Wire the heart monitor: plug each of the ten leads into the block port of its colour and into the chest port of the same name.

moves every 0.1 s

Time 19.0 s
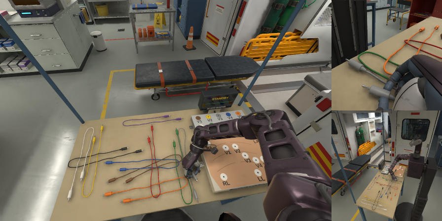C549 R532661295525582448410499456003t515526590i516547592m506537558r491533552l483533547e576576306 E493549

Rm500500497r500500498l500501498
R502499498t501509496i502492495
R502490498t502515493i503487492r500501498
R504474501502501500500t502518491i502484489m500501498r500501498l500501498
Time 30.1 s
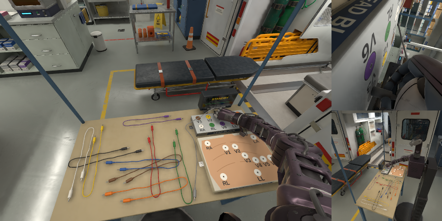C549 R578647379499552585400493504002t512528590i515547592m506538553r492536547l482535543e590586290 E493549

hold
R499502500492500500500t503511494i502488493
R499498500484500500500t501500500i500499500
R499498500480499500500t500498500i499502500
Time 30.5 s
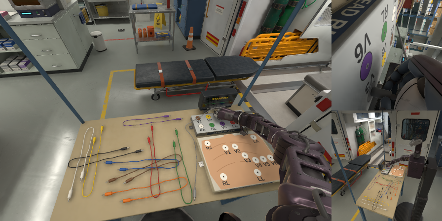C549 R578647378499560580400492505003t512527590i516547592m506538553r492536547l482535543e590583291 E493549

R499496499481500500500t500496500i499504500
R499485494487500500500t500491500i499511499m500499502r500499502l500500501
R498472487t500486501i498516498m500499505r500497504l500498504
R492456484t501493500i498511499m500498506r500499505l500499503
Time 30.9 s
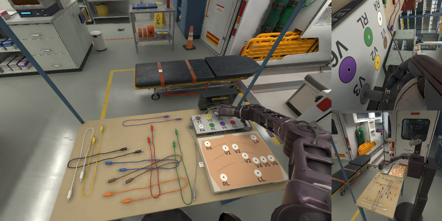C550 R578643375499574568400494506017t512518590i514558592m506537555r492535549l482535544e594575291 E493549

R482446484500500499500m500499506r500499503l501498504
R467442486500499498500m500500504r500500502l501499503
R454447485499499497500t501501500i500499500m500501503r500500502
R447462480499498497500r500500502
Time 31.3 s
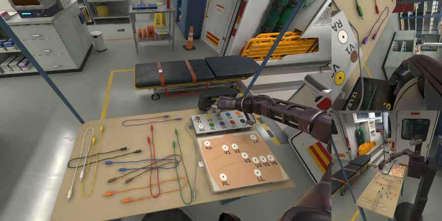C549 R567623370501574568400496505021t513516590i514563591m506536561r492534553l482533548e604558285 E493549

R449476476500498497500l500500501
R461488478r500500502l500500501
R475493485500499499500l500500501
R487497491499500499500
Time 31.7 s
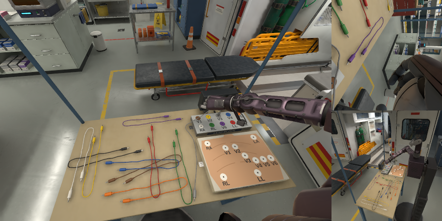C549 R552616363502573568400499504021t514516590i514562591m506537562r492534555l482533550e604548286 E493549

hold
hold
hold
hold
R498500499
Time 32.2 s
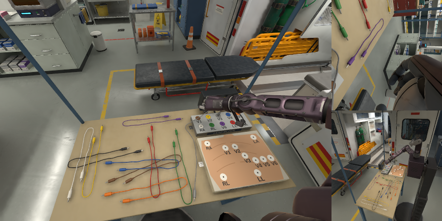C549 R551616362503574567400500504021t514516590i514562591m506537562r492534555l482533550e604546287 E493549

R494502496498499501500
R487506489494497504500
R479510481489496506500
R472513472485494508500
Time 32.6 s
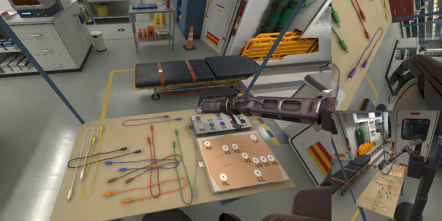C549 R546619357496580560400495501021t514516590i514562591m506537562r492534555l482533550e603547287 E493549

R466515464481493509500
R463517455477492510500
R464517448473492509500e500527496
R467515443471492508500e503539490
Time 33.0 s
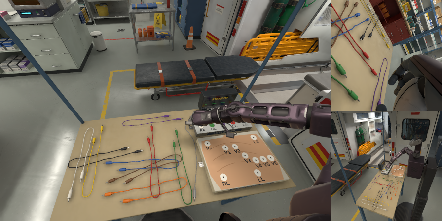C550 R532626338480593531402481494021t514516590i514562591m506537562r492534555l482533550e602552289 E493549

R474513439469493505500e504540486
R479509439469493503500e501532489
R485507439468493500500e500529489
R492506443470495497500e501526487
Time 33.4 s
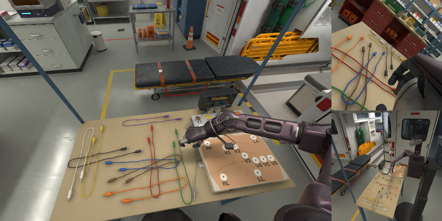C549 R524630314477597489403476494021t514516590i514562591m506537562r492534555l482533550e603566284 E493549

R499504447472496495500e502525484
R504503451474497492500e502523483
R508502457477498490500e502521482
R510502464480500489500e502516483
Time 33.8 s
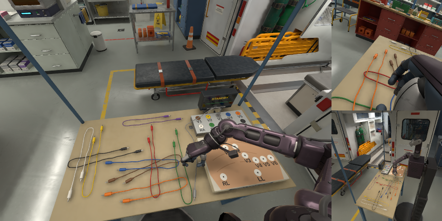C549 R527631294488589457401486497021t514516590i514562591m506537562r492534555l482533550e604575278 E493549

R511501470484500489500e502514484
R511500476487500490500e502510487
R509500482490501492500e502507489
R506500489494501494500e501504493
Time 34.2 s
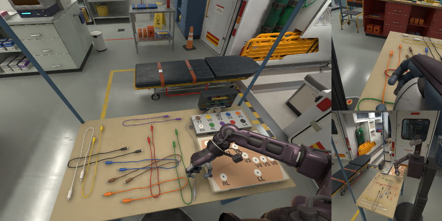C549 R532631285498582443400498500021t514516590i514562591m506537562r492534555l482533550e605579273 E493549

R503500494497500497500
hold
hold
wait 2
R498511499
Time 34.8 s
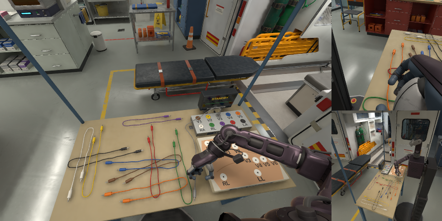C549 R532631284500581441400500500021t514516590i514562591m506537562r492534555l482533550e605580272 E493549

R498523499
R499535499499500499500
R499540500
R499541500
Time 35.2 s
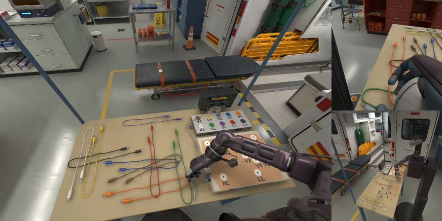C549 R532642284500580441400500500021t514516590i514562591m506537562r492534555l482533550e602585272 E493549

R499537500
R499527500
R499518499
R499508499
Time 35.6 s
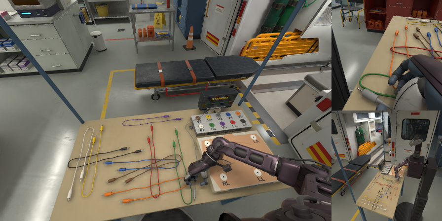C549 R532654284500580441400500500021t514516590i514562591m506537562r492534555l482533550e598591272 E493549

hold
R499500500
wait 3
R497506491t501505500i501495500
R495513483
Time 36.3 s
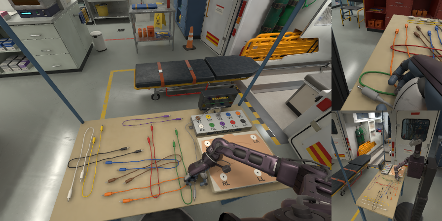C549 R532655284500581441400500500019t514517590i514561591m506537562r492534555l482533550e598591271 E493549

R494516482500499500500i500495500
R496514490t500502500i500496500
R498509496i500496500
Rt500502500i501495500
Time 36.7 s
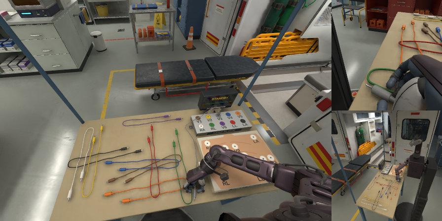C549 R531660279501581441400500499012t514522590i514555591m506537562r492534555l482533550e597594270 E493549

Rt500503500i500496500
Rt500504500i500495500
Rt500504500i500495500
Rt500503500
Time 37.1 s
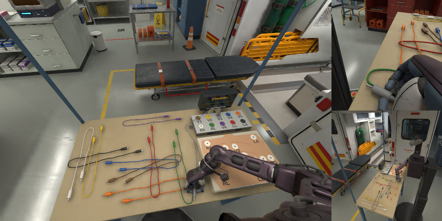C549 R531660279500581442400500499006t514525591i515550592m506537562r492534555l482533550e597594270 E493549

R500502499t500499500i500495500
R500497499i500499500
R500488499t501505497i501494497m500500499r500500499l500500499
R503474501503499500500t501513494i502490493m500500497r500500498l500500498
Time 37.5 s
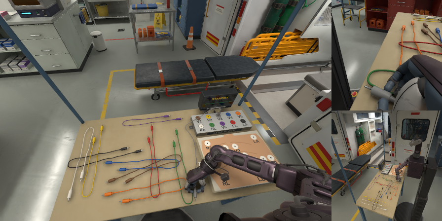C549 R531659279501581441400500499005t514525590i515548592m506537562r492534555l482533550e598593269 E493549

R507459504509498500500t502518491i503485490
R513448506515498500500m500500497r500500498l501500498
R517443508519497501500m500500497r500500498l501501498
R524443511523496502500i503485490r500500498
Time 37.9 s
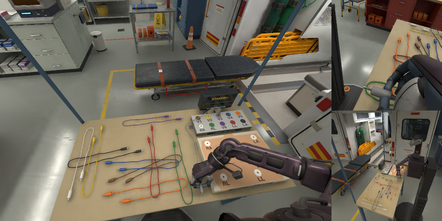C549 R535641281502590457400500496002t514528590i516548591m506537558r492534552l483533547e607579267 E493549

R532447515527495502500m500500497r500500498l500500498
R541455520532494503500
R550463524536493504500m500500498r500500498l500500498
R554473526538492505500m500500498r500500498e506420466
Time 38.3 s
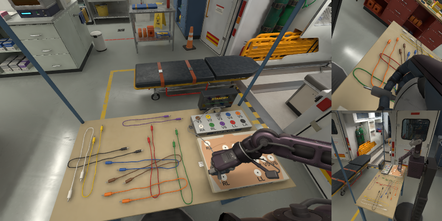C549 R550623290499600496401499488002t514528590i515548592m506537555r492534550l482533545e616550258 E493549

R555480527538493506500e500441464
R554487528538494506500e499469462
R553493527537494507500m500501499r500501499l500501499e501495463
R552498526537493507500e502514470
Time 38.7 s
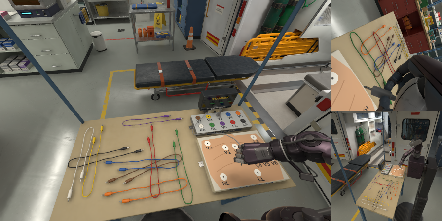C549 R571617302489589544402499479002t514528590i515548592m506537553r492534549l482534544e616534244 E493549

R550507527536493508500
R547518527534494509500
R538530526528495508500r499501499l500501499
R526539522519497506500
